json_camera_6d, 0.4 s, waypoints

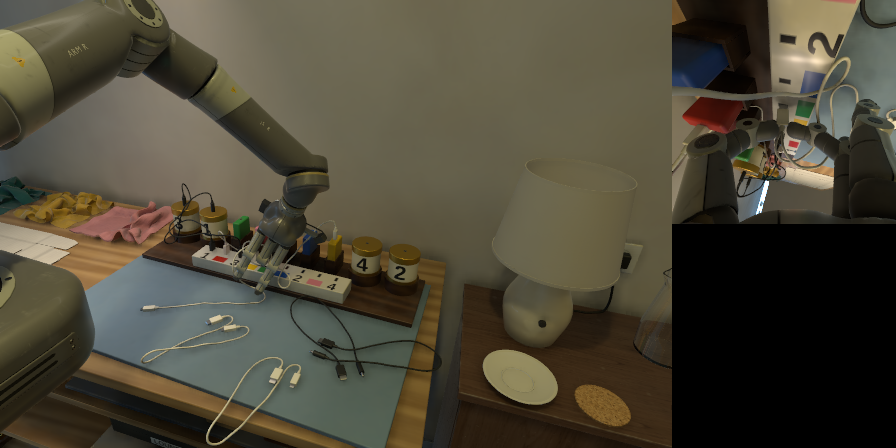R -167 75 1031, -39 63 67, -34 58 -74, 9, tips 0 -19 159, 30 102 174, 0 14 161, -30 94 176. Base. Camera 627, 4 -89 -45
{"arm": {"position": [-0.167, 0.075, 1.031], "rotation": [0.855, 0.519, 0.015, -0.340, 0.581, -0.739], "gripper": 0.009, "thumb": [0.000, -0.019, 0.159], "index": [0.030, 0.102, 0.174], "middle": [0.000, 0.014, 0.161], "ring": [-0.030, 0.094, 0.176]}, "base": [0.000, 0.000, 0.000]}

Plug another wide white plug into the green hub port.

{"arm": {"position": [-0.166, 0.078, 1.031], "rotation": [0.911, 0.397, -0.111, -0.343, 0.580, -0.739], "gripper": 0.000, "thumb": [0.000, -0.009, 0.153], "index": [0.030, 0.108, 0.170], "middle": [0.000, -0.001, 0.153], "ring": [-0.030, 0.095, 0.176]}, "base": [0.000, 0.000, 0.000]}
